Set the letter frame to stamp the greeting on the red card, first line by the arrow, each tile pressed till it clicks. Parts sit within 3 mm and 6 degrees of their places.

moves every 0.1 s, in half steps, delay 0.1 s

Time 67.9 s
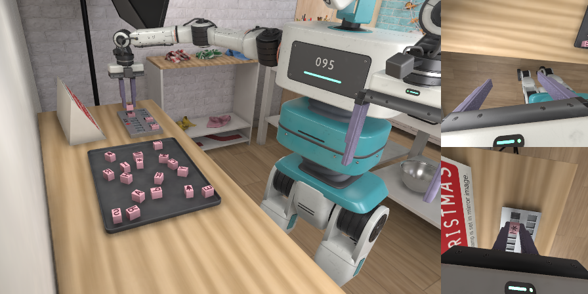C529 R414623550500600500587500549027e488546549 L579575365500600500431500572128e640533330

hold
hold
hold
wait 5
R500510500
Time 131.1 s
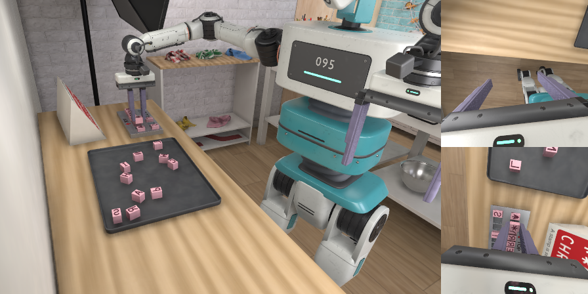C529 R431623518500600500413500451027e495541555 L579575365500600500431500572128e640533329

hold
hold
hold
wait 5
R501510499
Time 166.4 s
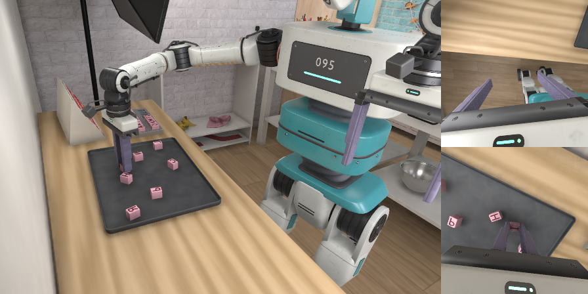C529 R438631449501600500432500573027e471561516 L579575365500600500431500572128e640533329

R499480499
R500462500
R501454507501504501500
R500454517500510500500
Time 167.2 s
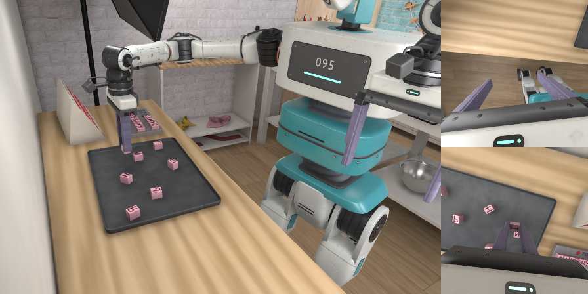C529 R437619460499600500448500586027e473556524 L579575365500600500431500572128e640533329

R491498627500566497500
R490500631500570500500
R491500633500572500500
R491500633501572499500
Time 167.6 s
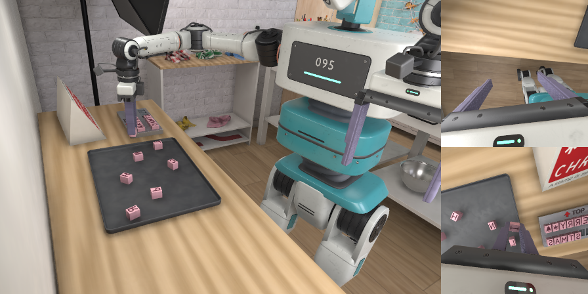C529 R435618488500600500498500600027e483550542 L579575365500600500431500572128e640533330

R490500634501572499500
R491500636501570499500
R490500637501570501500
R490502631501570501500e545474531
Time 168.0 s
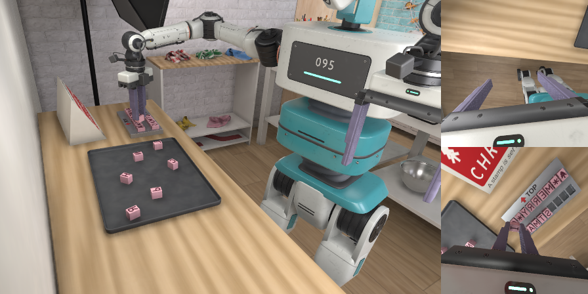C529 R433618517501600500550500587027e495541555 L579575365500600500431500572128e640533329

R491506616500562500500e532486521
R493510598500552500500
R494514574503538500500
R497516548503524500500
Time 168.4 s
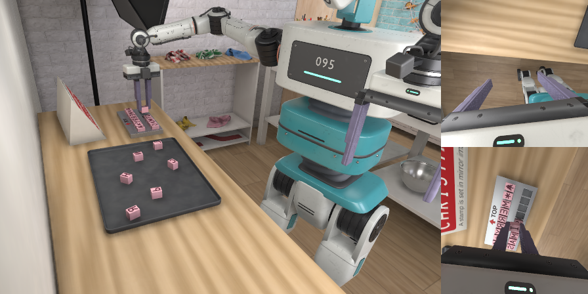C529 R432620541500600499583500557027e503536560 L579575365500600500431500572128e640533329

R498516527503514500500
R499512513
R499506504500502500500
R500502500
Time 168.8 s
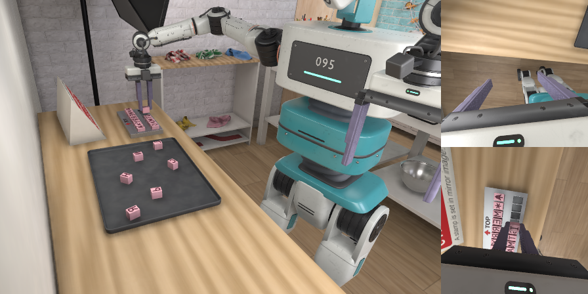C529 R431623547500600500587500549027e503536560 L579575365500600500431500572128e640533329

hold
hold
hold
R500512500
R500522500
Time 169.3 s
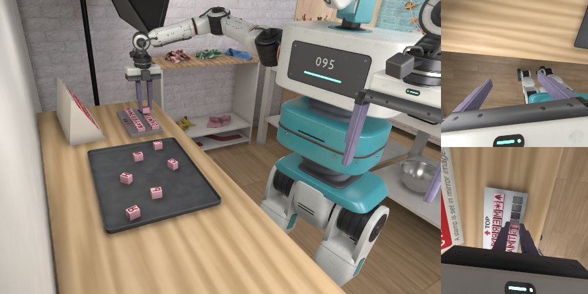C529 R432623546500600500587500548027e503536560 L579575365500600500431500572128e640533330

R500522500
R499516499
R500516500
R500518500
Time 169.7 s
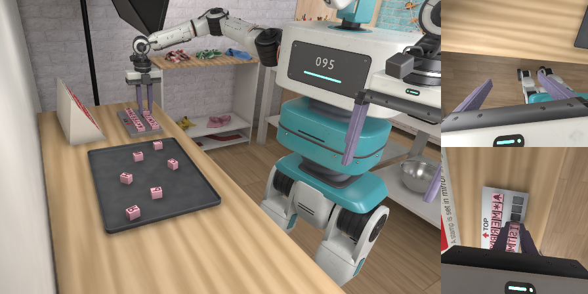C529 R431627547500600500587500548027e502537559 L579575365500600500431500572128e640533329

R500524500
R500528500
R500524500
R500522500
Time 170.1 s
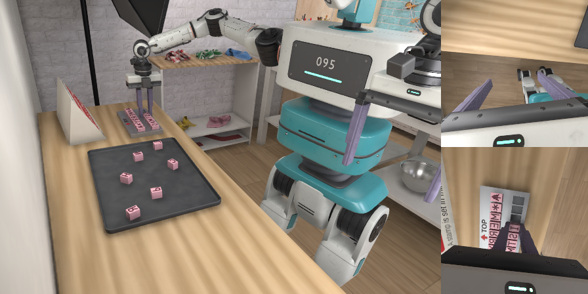C529 R431630547500600500588500548027e501537559 L580575364500600500431500572128e640533329

R500510500
R500498500
R500496500
hold
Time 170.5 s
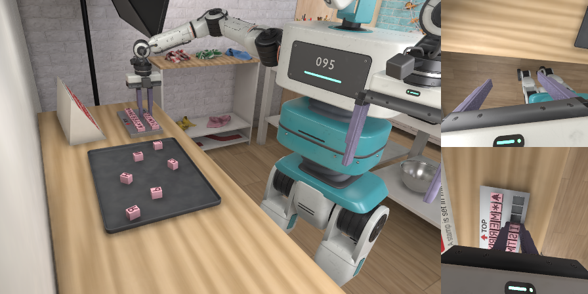C529 R431630547500600500587500548027e501537559 L579575365500600500431500572128e640533329

hold
hold
R500494500500500500511
hold
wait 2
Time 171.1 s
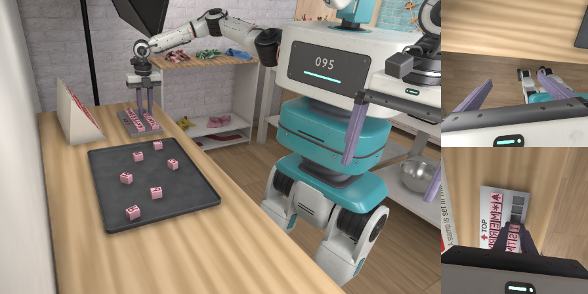C529 R431630547500600499587500548028e501537559 L579575365500600500431500572128e640533329

R500498500
R500484500
R501466499
R504460487
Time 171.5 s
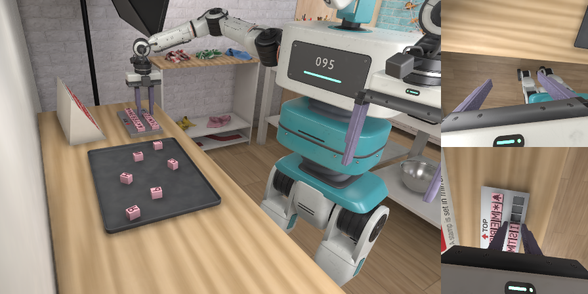C529 R431628547500600500587500548038e502537559 L579575365500600500431500572128e640533330

R507466470500498500504
R510476445
R514484421501496499500e494508497
R520492393501494499500e482516490
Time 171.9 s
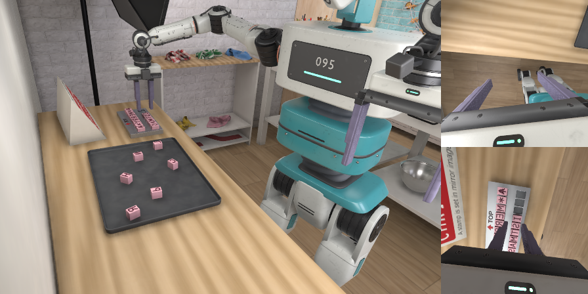C529 R433621540499600500587501549039e503535560 L579575365500600500431500572128e640533329

R523496373500494500500e473520484
R523498364499494499500
R523500364499494499500
R526502364499492499500
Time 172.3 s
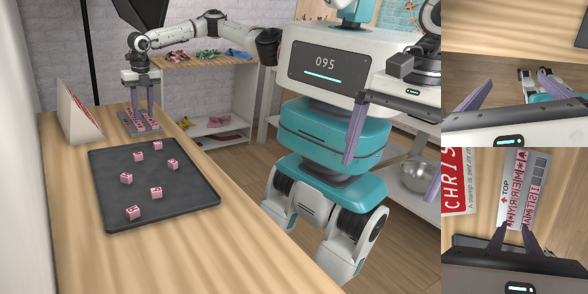C529 R437619514500600500585500553042e497539557 L579575365500600500431500572128e640533329

R526500364499492499500
R523500364500494500500
R523502364500494500500
R526502364497494500500
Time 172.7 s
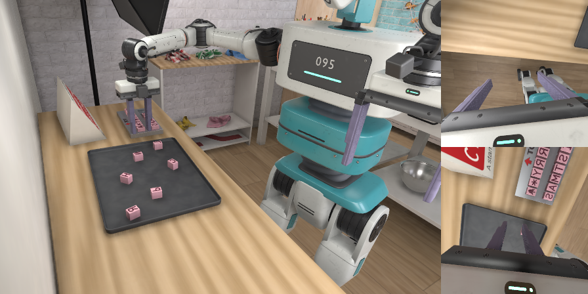C529 R441619488500600500582500557042e485548545 L579575365500600500431500572128e640533329

R525500366497494500500
R525500366500492500500e452530395
R525500363500492500500
R523498364499494501500
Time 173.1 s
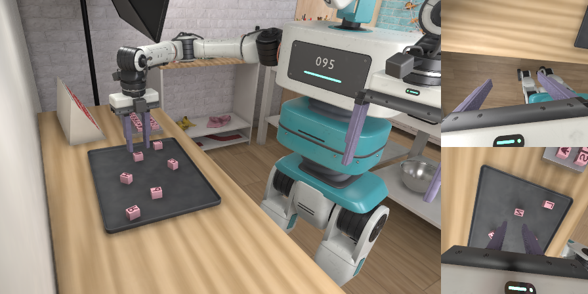C529 R447620454500600500579500561042e473557524 L579575365500600500431500572128e640533329

R525500366500494500500
R525502366499494501500
R526504367499492501500
R523508381
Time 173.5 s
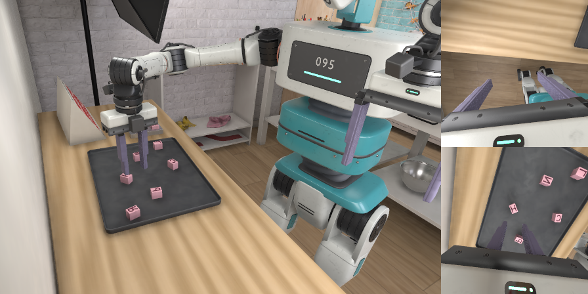C529 R452619425500600501576499565042e468561497 L579575365500600500431500572128e640533329

R517512401499496501500
R512518429497496500500
R507522453497496500500
R503520475
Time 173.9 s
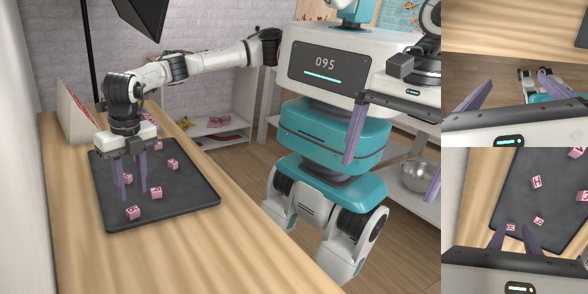C529 R456622403500600501573499568042e471562476 L579575365500600500431500572128e640533329

R501516487
hold
R500504500
hold
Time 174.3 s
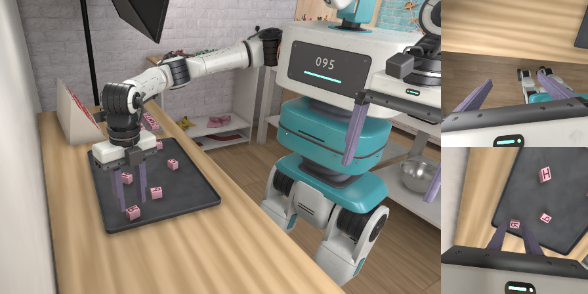C529 R457625399500600500573500569042e472563472 L579575365500600500431500572128e640533329

hold
hold
R500512500
R500524500
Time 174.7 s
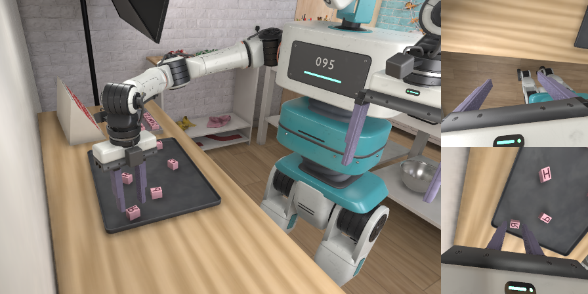C529 R457625399500600500573500569042e472563473 L579575365500600500431500572128e640533330

R500528500
R500522500
R500514500
R500506500500500500460
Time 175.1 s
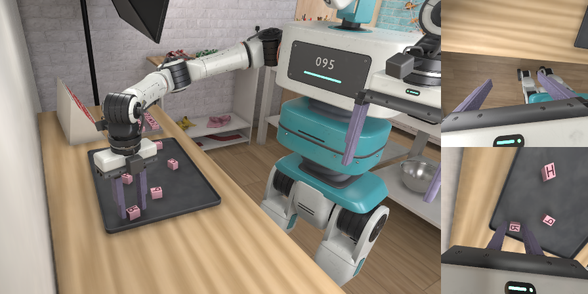C529 R457630399500600500573500569042e472565473 L579575365500600500431500572128e640533330

R500502500500500500460
R500502500500500500460
hold
R500500500500500500490
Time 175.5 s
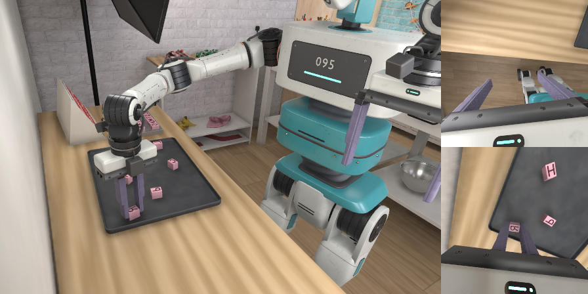C529 R457631399500600500573500569027e472566473 L579575365500600500431500572128e640533330

R500500500500500500490
R500496500500500500490
R500480500
R500462500
R499454507
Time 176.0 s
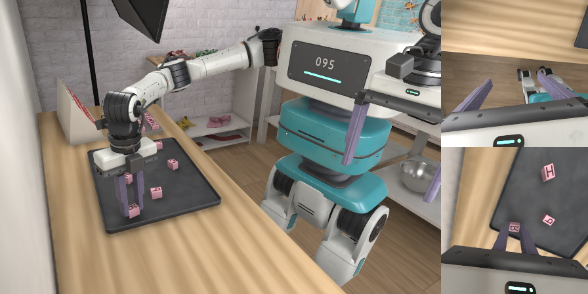C529 R456628399500600500573500569027e472565473 L579575365500600500431500572128e640533330

R497454517
R491464540500502500500
R487474564500504500500
R481486592501504499500
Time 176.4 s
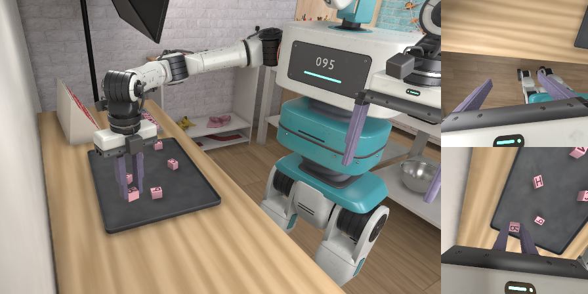C529 R455620405499600499573501568027e470561477 L579575365500600500431500572128e640533330

R478494612501504499500
R478498623501506499500
R475500629501506499500
R474500630501506499500
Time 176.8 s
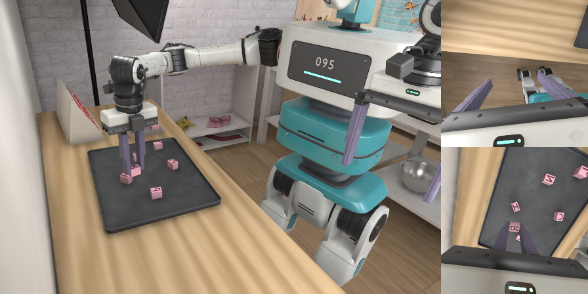C529 R451618426499600500576501565027e468561499 L579575365500600500431500572128e640533330

R474500630501506499500
R475500631501506499500
R475502631501506499500
R474500630501506499500
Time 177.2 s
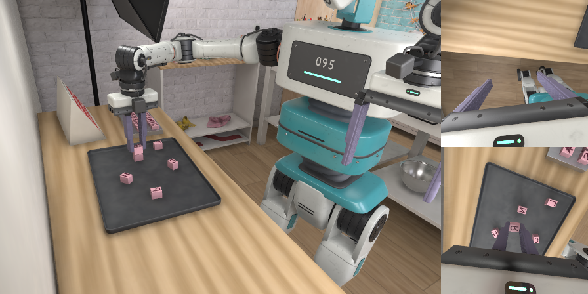C529 R446618459500600500579500561027e474557525 L579575365500600500431500572128e640533329

R474500630500506500500
R474500630500506500500
R474500630500508500500
R474500630503508500500
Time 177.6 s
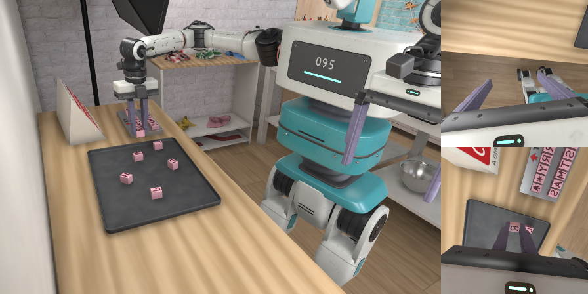C529 R440618487500600499582500558027e485548545 L579575365500600500431500572128e640533330

R475500631503506500500
R474500633500506500500
R473498631500506500500e544474533
R474500630501506501500e535484524
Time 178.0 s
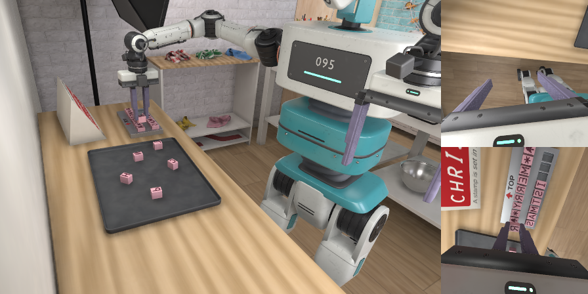C529 R435618516500600500585500553027e496539556 L579575365500600500431500572128e640533329

R475502626501506501500e525490517
R478506614503506500500
R480510596501504501500
R486516571501504501500
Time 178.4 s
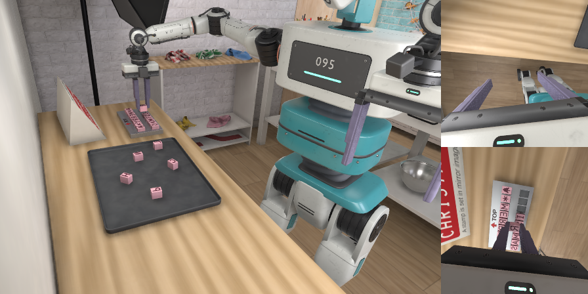C529 R431619540500600500587500550027e502537559 L579575365500600500431500572128e640533329

R490516547
R496516524
R497512511
R499506504
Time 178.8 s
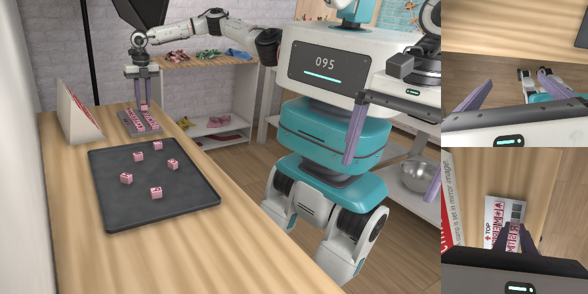C529 R429623552500600500587500549027e501537559 L579575365500600500431500572128e640533330

R500504500
hold
hold
hold
R500510500
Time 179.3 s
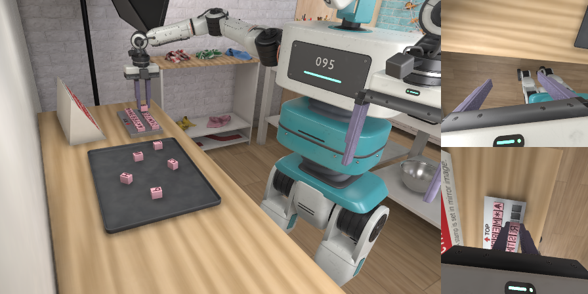C529 R428624552500600500587500549027e501537559 L579575365500600500431500572128e640533330

R500520500
R500520500
R499516501
R501516501
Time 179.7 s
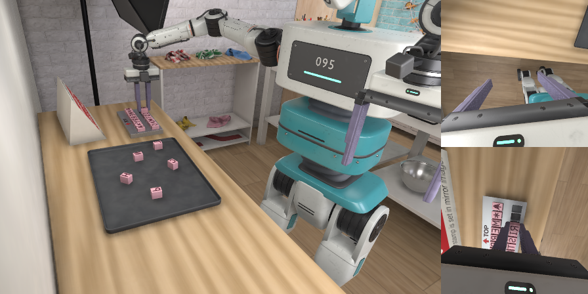C529 R428627552500600500587500549027e500538558 L579575365500600500431500572128e640533330

R500518500
R500524500
R500530500
R500524500
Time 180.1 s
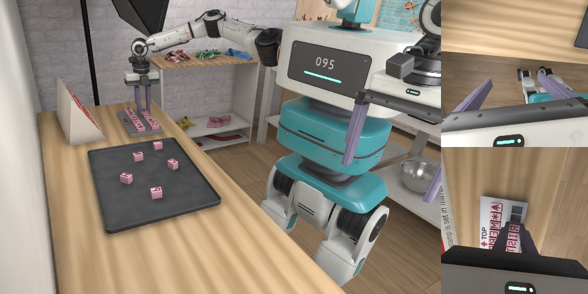C529 R428630552500600500587500549027e499538558 L579575365500600500431500572128e640533329

R500522500
R500510500
R500498500
R500496500
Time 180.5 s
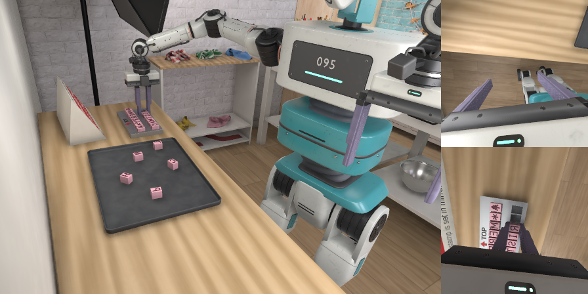C529 R428631552499600500587501549027e499538558 L580575364500600500431500572128e640533329

R500494500
hold
hold
R500494500500500500511
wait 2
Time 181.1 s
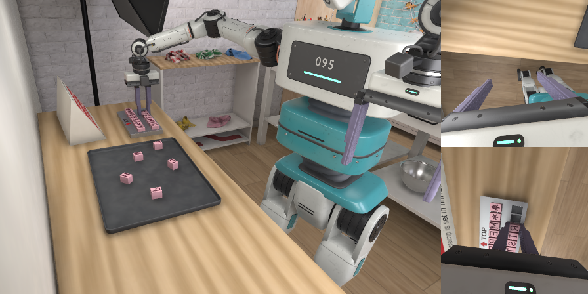C529 R428631552500600500587500549027e499538558 L579575365500600500431500572128e640533329

hold
hold
hold
R500492500
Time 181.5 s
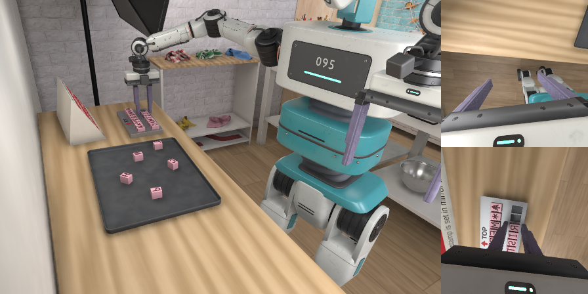C529 R428630552500600500587500549038e500538558 L579575365500600500431500572128e640533329

R500472500
R501462493500496500500
R504464482500490500500
R504470459500478500504
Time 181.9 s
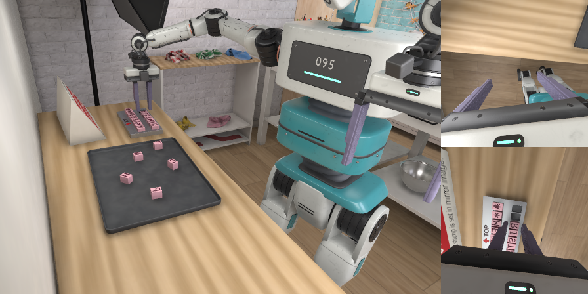C529 R429625551500600500587500550038e501537559 L579575365500600500431500572128e640533329

R507478434500464500500
R513488405500448500500
R516494383499434499500
R517498370500426497500
